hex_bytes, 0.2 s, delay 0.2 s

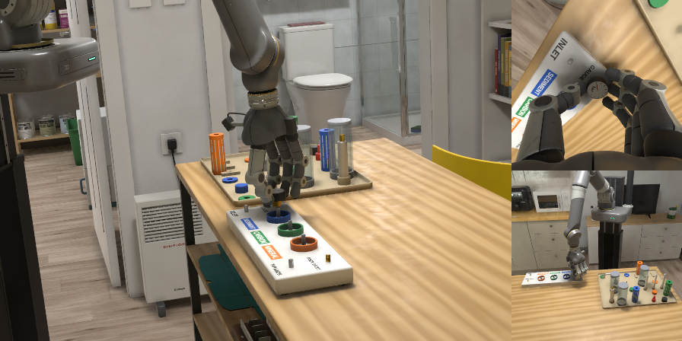R 6 466 1639, 6 100 4, 58 -7 81, 35, tips 0 -29 176, 30 23 177, 0 29 179, -30 23 177. Base. Camera 534, -2 25 97, 100 7 0

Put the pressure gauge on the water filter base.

8098038018217A1D9ADD98007EB7FF8008008008008227FF800800800800800800
